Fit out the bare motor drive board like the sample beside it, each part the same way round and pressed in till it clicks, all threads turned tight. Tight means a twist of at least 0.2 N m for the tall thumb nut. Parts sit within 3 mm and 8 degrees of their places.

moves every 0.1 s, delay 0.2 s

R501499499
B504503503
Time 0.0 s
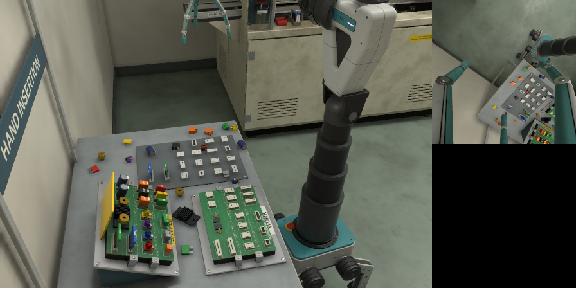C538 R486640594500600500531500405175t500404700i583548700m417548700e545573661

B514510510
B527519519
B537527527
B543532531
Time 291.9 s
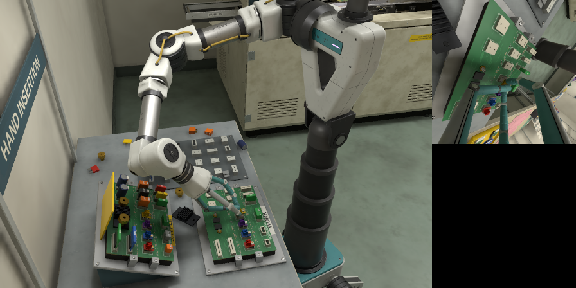C538 R511708443564577509576436512011t500513691i510506701m491505701e465623520

R503497500499499507500
R505496500497498513500
R507494500496497519500
R508494501496497520500
R508494501496496521500
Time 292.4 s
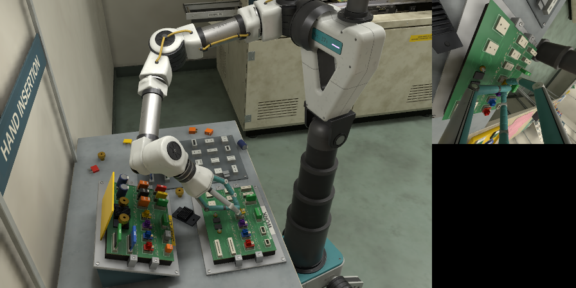C538 R511708443559580509579440513011t500513691i510506701m491505701e464621521

R508495501496497520500
R507498500497497515500
R505501500
R502503500
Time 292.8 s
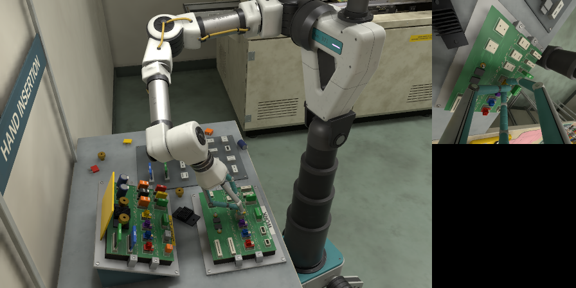C538 R511708443540592506590460519011t500513691i510506701m491505701e463610519

hold
R502501500
R505500500
R507500500
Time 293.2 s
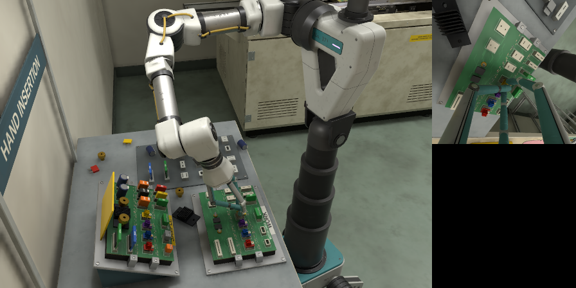C538 R512708443533594505592467521011t500513691i510506701m491505701e464607518

R507500500
hold
R503501500500500499500t500499501
R500502500501500496500t500498501
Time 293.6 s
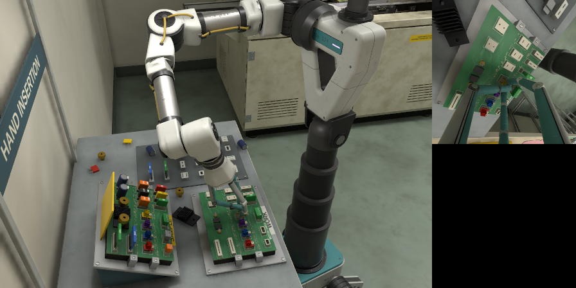C538 R513709443533594505592467521011t500513690i510507701m491505701e464607518

R498504500502500491500t500498502
R496505499502500488500t500497502i489499497m511500497
R495507499502500485500t500496502
R494508499503500484500t500495502
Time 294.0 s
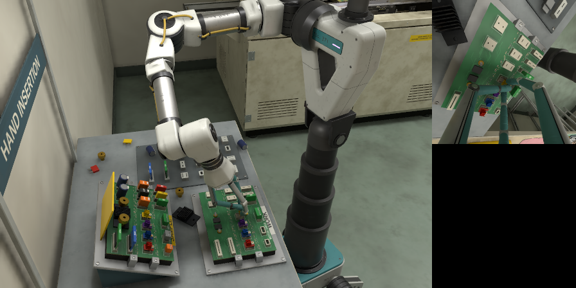C538 R513709443536593506591463521011t500513691i510507701m491505701e464609518

R494509499503500484500
R496509499502500488500
R499508499501500492500
R501506500500500498500t500498501
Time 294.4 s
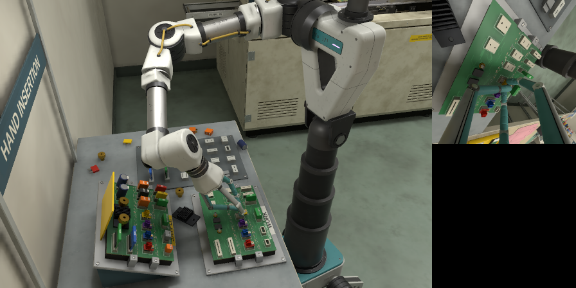C538 R512710443552585509583448519012t500514690i510507701m491506701e464618520

R502504500500500503500t500497503
R503503500500500505500t500495504
R503503500i489496496m511497497
Rt500492505
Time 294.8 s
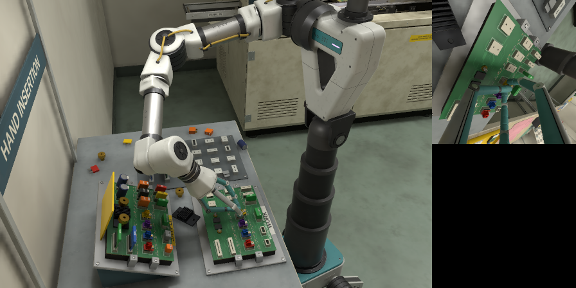C538 R511710443557582510580443518014t500515689i510509701m491507701e465621520

Rt500490505
hold
hold
Rt500496502i504502500m495503500
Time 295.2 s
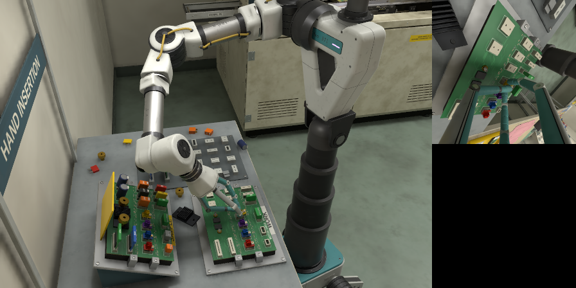C538 R511710443554583509581445518014t500515690i510509701m491507701e464620519

Rt500495503i505504500m496503499
Rt500494504i505504500
Ri502502500m497502500
Rt500491505i498499500m499501501
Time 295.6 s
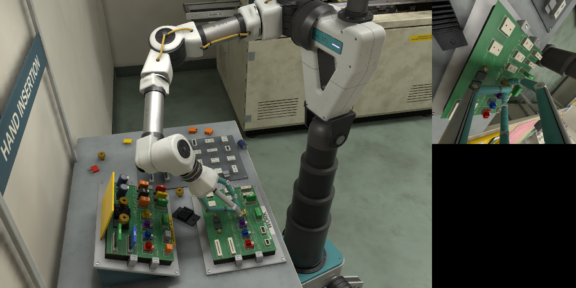C538 R511711443554584509582445518018t500515689i513510701m488509701e464620519

Rt500489505i497498500m500500501
hold
hold
Rt500492505
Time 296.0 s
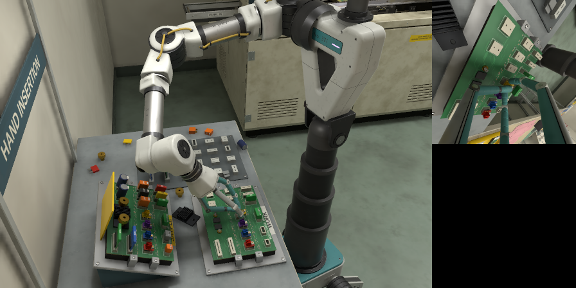C538 R511711443554584509582445518021t500515689i513511701m486510701e464620519

Rt500493504
hold
Rt500494504
hold
Rt500495504
Rt500491507
R503505500t500490508
R503506501t500487508
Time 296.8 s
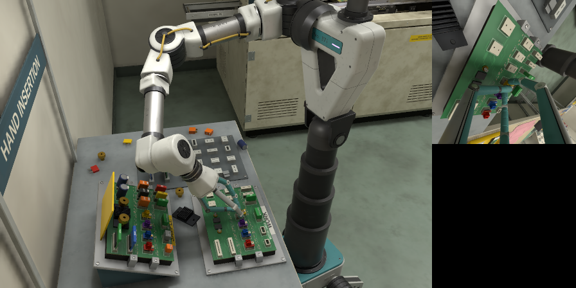C538 R511711443554584509582445518019t500515689i512511701m486510701e464620519

R503509501t500484509
Rt500481509
R504509501t500477510
hold
